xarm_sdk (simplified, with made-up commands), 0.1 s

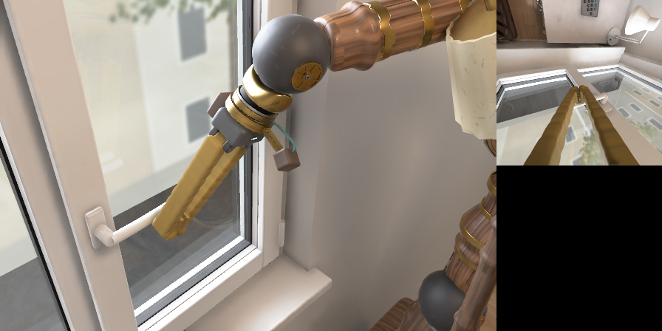R 298 543 1345, 34 41 -85, -19 91 36, 0. Camera -187 832 1865, 59 -54 -60, -68 -73 0
arm.set_servo_cartesian([297.6, 543.0, 1344.8, 156.7, 22.8, -177.5])
arm.set_gripper_position(0)

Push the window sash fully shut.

arm.set_servo_cartesian([305.7, 544.7, 1344.3, 155.9, 24.2, -178.8])
arm.set_gripper_position(2)
